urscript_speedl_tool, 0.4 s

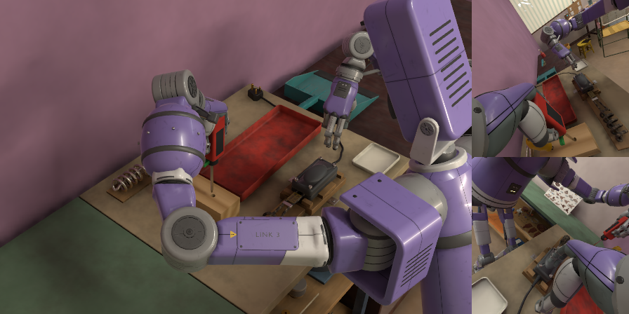R 280 957 1240, -1 100 0, -46 -1 -89, 76, tips 15 1 124, 24 92 126, 6 92 125, -10 40 66. L -29 843 1054, 2 100 1, -49 2 -87, 35, tips 12 -24 124, 18 -73 125, 3 -75 126, -14 -67 121. Base. Camera 1926, 1 64 77, 100 -2 0

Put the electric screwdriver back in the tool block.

speedl(in_tool([-0.017, 0.086, 0.018, -0.01, 0.00, -1.20]), a=5) # right
rq_move(53) # right
set_thumb([0.000, 0.000, 0.000]) # right
set_index([0.000, 0.000, 0.000]) # right
set_middle([0.000, 0.000, 0.000]) # right
set_ring([0.000, 0.000, 0.000]) # right
speedl(in_tool([0.000, 0.000, 0.000, 0.00, 0.00, 0.00]), a=5) # left
rq_move(200) # left
set_thumb([0.000, 0.000, 0.000]) # left
set_index([0.000, 0.000, 0.000]) # left
set_middle([0.000, 0.000, 0.000]) # left
set_ring([0.000, 0.000, 0.000]) # left
set_base([0.000, 0.000, 0.000])
